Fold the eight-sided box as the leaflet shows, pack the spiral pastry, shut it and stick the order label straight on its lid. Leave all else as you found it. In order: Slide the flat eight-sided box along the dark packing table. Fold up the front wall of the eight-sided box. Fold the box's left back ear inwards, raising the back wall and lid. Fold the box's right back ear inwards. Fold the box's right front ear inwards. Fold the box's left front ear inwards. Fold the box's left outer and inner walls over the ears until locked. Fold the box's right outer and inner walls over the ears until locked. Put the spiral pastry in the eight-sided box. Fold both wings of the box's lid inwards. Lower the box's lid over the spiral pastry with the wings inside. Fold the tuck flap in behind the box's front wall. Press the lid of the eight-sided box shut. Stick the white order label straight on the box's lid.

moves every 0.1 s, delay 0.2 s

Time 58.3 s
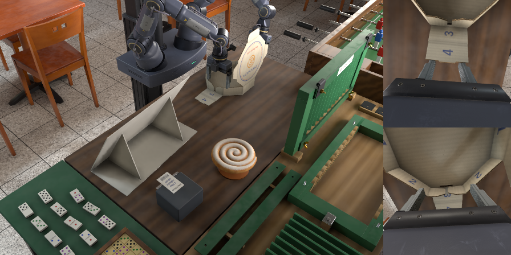C542 R528748599500600500575500434101e462649607 L576748658476593472424500565051e553651727

L478485476483500514500
L479488477485500513500
L479488476488500510500
L481486479493500506500
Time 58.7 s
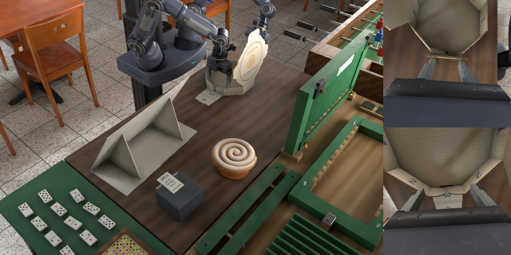C542 R528748599500600500575500434101e462649607 L567740648460579453424500565051e554652731

L483485482499500501500
L487490486506500494500
L490499488512500489500
L490506489516500486500
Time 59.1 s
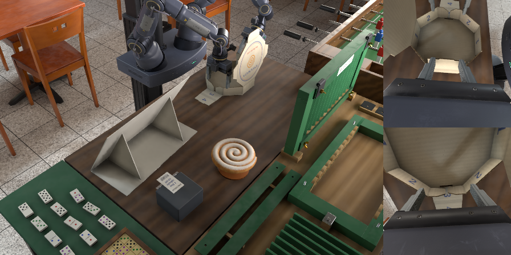C542 R528748599500600500575500434101e462649607 L560735639455573448424500565051e555653730

L491509490518500485500
L491513491519500484500
L492516492519500483500
L493520493518500484500
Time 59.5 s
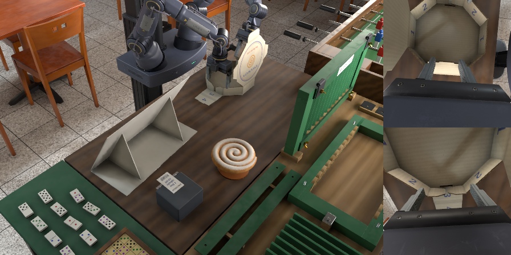C542 R528748599500600500575500434101e462649607 L557737635471590467424500565051e550649721

L495521495517499485500
L499521499514499488500
L502519503512500490500
L505517506508500493500
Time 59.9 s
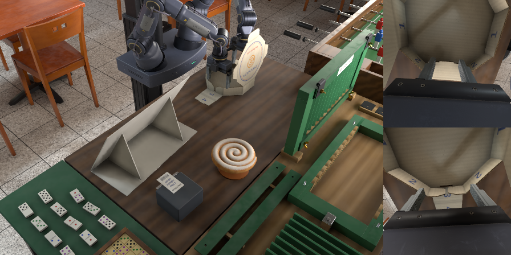C542 R528748599500600500575500434101e462649607 L554746632493599492424500565051e545648705

L505515507505500496500
L505513508502500498500
L505512508
L505511507
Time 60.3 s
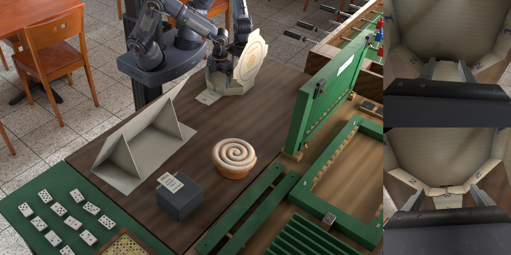C542 R528748599500600500575500434101e462649607 L556752634502600502424500565051e544650697

L504511506
L504510506
L504508507
L507505510
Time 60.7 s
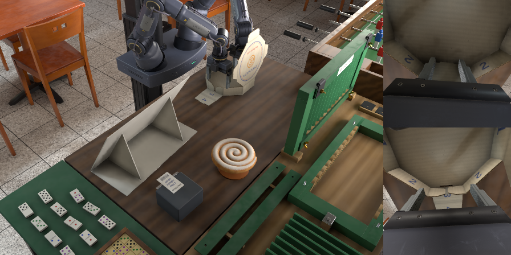C542 R528748599500600500575500434101e462649607 L558757636502600502424500565051e545651696

L509503511
L509502511
L507502510
hold
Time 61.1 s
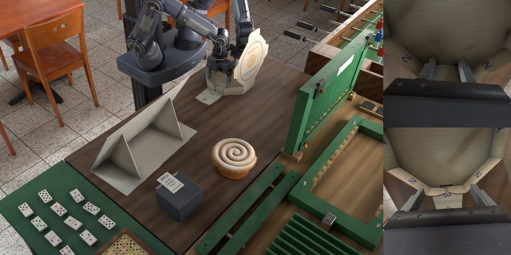C542 R528748600501600500575500434101e462649607 L560758638502600501424500565051e546651697

hold
L499500500
L496498497
L495493496499500501500
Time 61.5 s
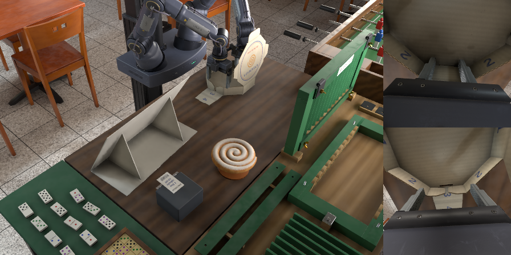C542 R528748600500600500575500434101e462649607 L561759639502600502424500565051e546651698

L496486496498500502500
L498476498498500502500
L499469499
L503472504
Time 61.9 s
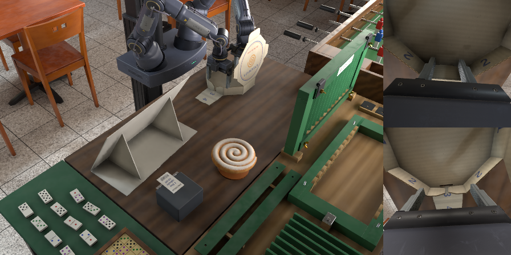C542 R528748600500600500575500434101e462649607 L560756638501600501424500565051e546650699

L506480509
L508491511
L507501509
L504507505
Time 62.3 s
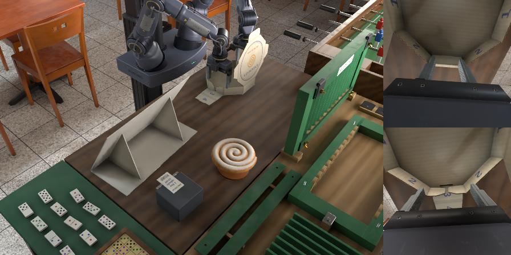C542 R528748600500600500575500434101e462649607 L561745640500600500424500565051e544647705

L501508502
L499507500
L500506500
L500507501
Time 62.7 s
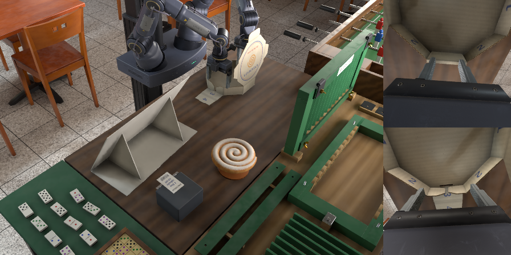C542 R528748600500600500575500434101e462649607 L563747642500600500424500565051e544647706

R497507499500500500503 L501508501
R492501494501500499500 L501509502
R486496487503500497500
R479498479506499494500
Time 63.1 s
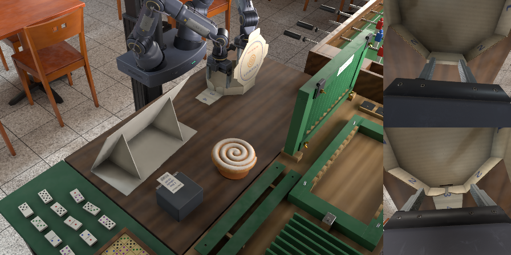C542 R528748600501600501575500434101e462649607 L563747642500600500424500565051e545647706

R478503477508499492500
R484516484506499495500 L501508502
R494523494
R500517500
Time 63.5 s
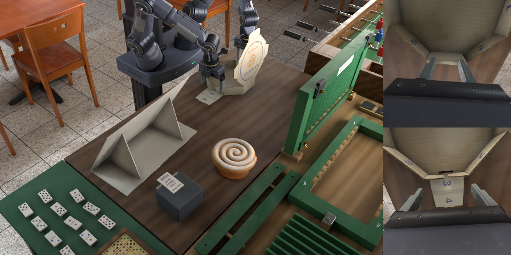C542 R521749592508599508576500435104e452648603 L563747642500600500424500565051e545647706

hold
R500500501
hold
hold
hold
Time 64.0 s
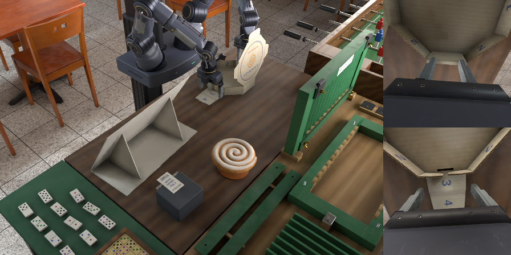C542 R520755591509599510576500435104e453650600 L563747642500600500424500565051e545647706

R500509501
R500516501500500500481
R499513501
hold
R499501500
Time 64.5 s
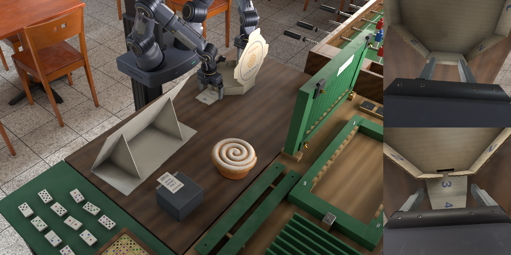C542 R520759591509599511576500435104e455652599 L563747642499600500424500565051e545647706

R500501500
hold
R500501500499500501500
R500498500493500505500
R501494501486500511500
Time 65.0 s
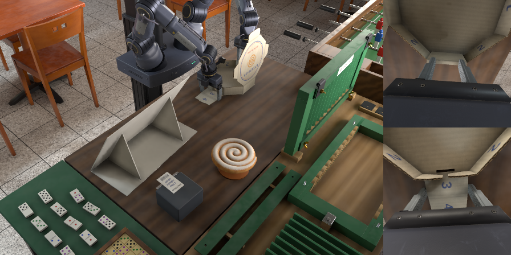C542 R520760591509599510576500435091e455652599 L563747642499600500424500565051e545647706

R501491502479500518500
R503488504474500523500
R504488505472500524500
R505488506474500522500
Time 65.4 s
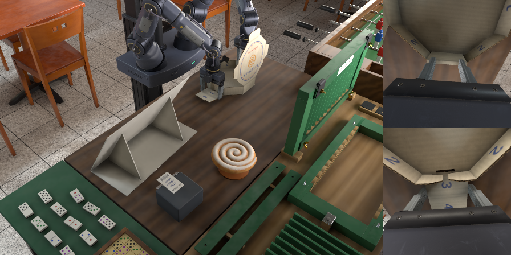C542 R520758591494600492576500435091e463650606 L563747642500600500424500565051e545647706

R504492505484499513500
R503497503497499502500
R500503500511499490500
R498506498519499483513
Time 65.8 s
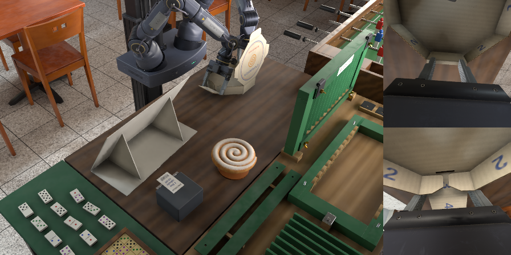C542 R521754592466585460576500435091e481653620 L563747642500600500424500565051e545647706

R498504499516500486500
hold
hold
hold
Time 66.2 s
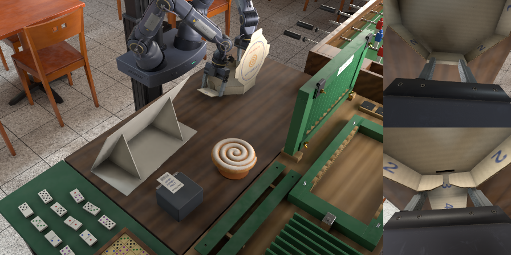C542 R520755591480595475576500435091e471650612 L563747642500600500424500565051e545647706

hold
hold
hold
hold
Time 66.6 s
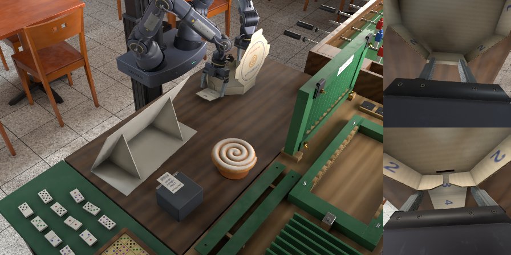C542 R520755592481596478576500435104e471650612 L563747642500600500424500565051e545647706

hold
R499500500
hold
R499500501
R499500501
hold
R499498499501500499500
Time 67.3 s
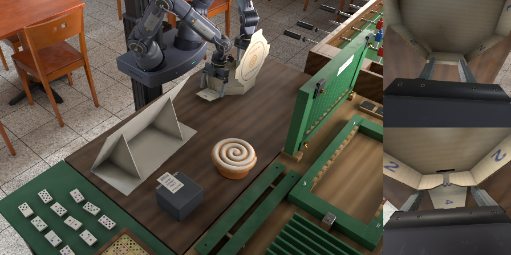C542 R520756592481596477576500435104e471650612 L563747642500600500424500565051e545647706

R495489494506500495500
R489481487511500491460
R480482477514500488460
R474490471516500486460
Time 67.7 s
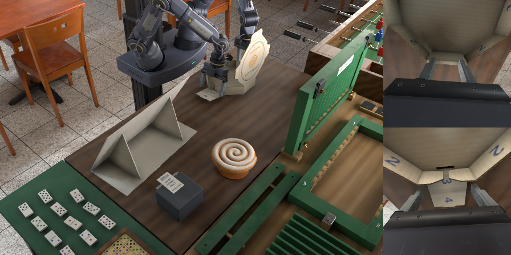C542 R519753590486597483576500435104e468649611 L563747642500600500424500565051e545647706

R473503469517500485500
R476514473517500486460
R487523485513500489468
R497525497508500492500
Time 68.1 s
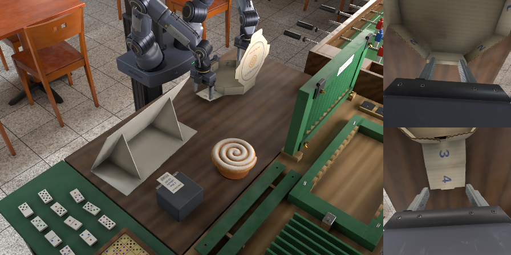C542 R509751578506600506576500435074e448647602 L563747642500600500424500565051e545647706

R504517506504499496500
R505505508503499498500
R506493508503500498500
R506485507503500497500
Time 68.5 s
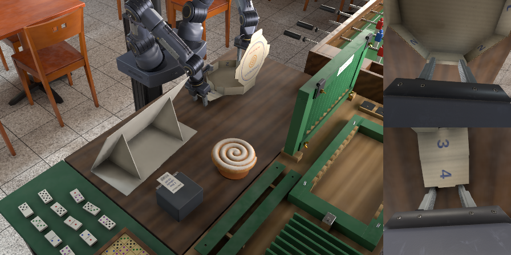C542 R507759576515597517576500435050e445653595 L563747642500600500424500565051e545647706

R509476511505500495500
R513470516508500493500
R518469522512500490500
R520472524514500488500
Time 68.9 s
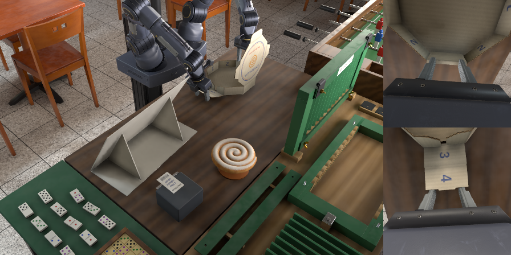C542 R510752580521595523576499435050e442651596 L563747642500600500424500565051e545647706

R521479525516500486500
R521485526517500485500
R520489525515500487500
R519489524512500490500
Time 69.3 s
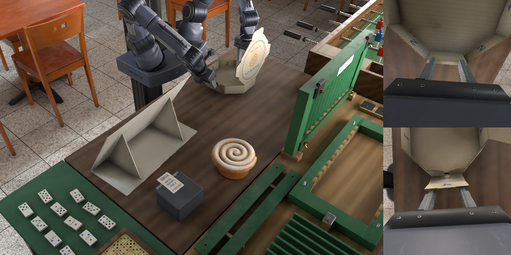C542 R519742590536583542576499435050e438652595 L563747642500600500424500565051e545647706

R518486522
R515485519501500500500
R512490516493500505500
R509500512488500510500
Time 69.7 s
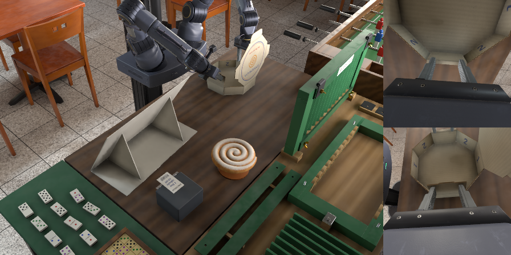C542 R526737599545572553576500435050e437654592 L563747642500600500424500565051e545647706

R508506511485500513500
R508509511483500515500
R508512511480500517500
R508516509480500517500
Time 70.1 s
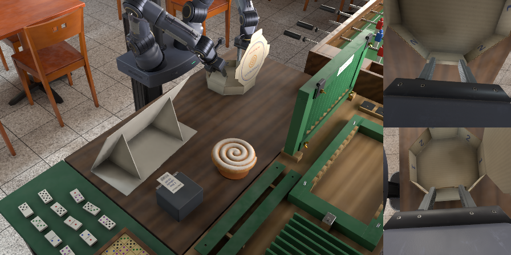C542 R530737604534586539576500435050e443650598 L563747642500600500424500565051e545647706

R506520507481500516500
R504522504483500514500e537500521
R501521501485500512500e532502519
R497519498488500510500
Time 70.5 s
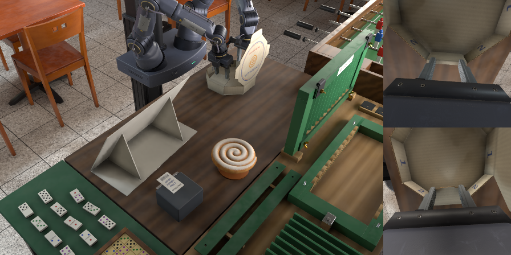C542 R533743607514598517576500436050e457648606 L563747642500600500424500565051e545647706

R495517495492500507500
R494515494495500504500
R493513493497500502500
R493511494
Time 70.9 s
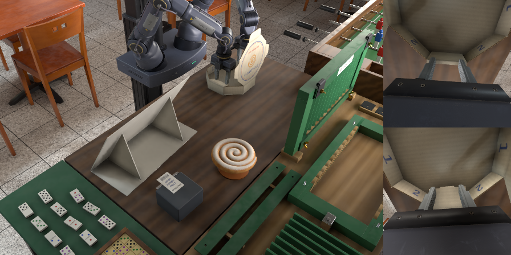C542 R533751606499600499576500435050e468649612 L563747642500600500424500565051e545647706

R495511495
R496511496
R495510495
R492509493
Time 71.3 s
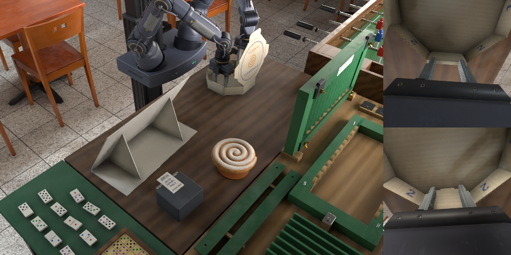C542 R531756604498600497576500436050e469650611 L563747642500600500424500565051e545647706

R489507489
R488506487
R488504488
R490502490
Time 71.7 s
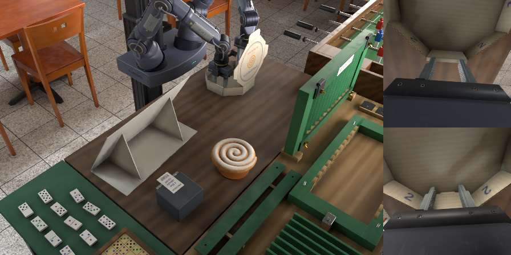C542 R530758603499600498576499436050e469651610 L563747642499600499424500565050e545647706

hold
hold
hold
L501510504
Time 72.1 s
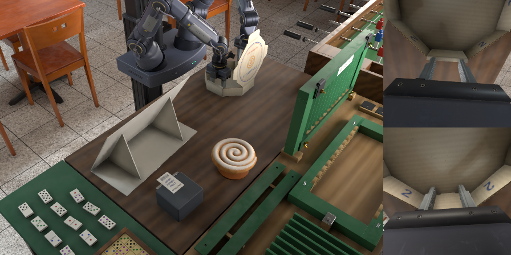C542 R528759600499600498577499436050e468651608 L563747642499600499424500565050e545648706

R497500496 L501511504
R496499495499499501500
R496498495
R495498495
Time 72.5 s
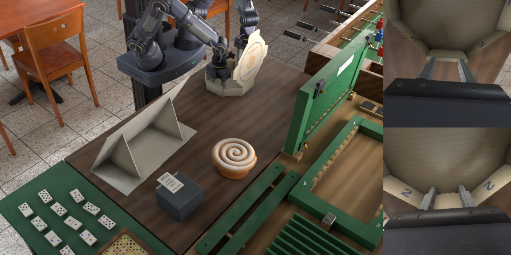C542 R527759600499600498577500436050e468651608 L563747642499600499424500565050e545648706

R496498495
R496499496
hold
hold
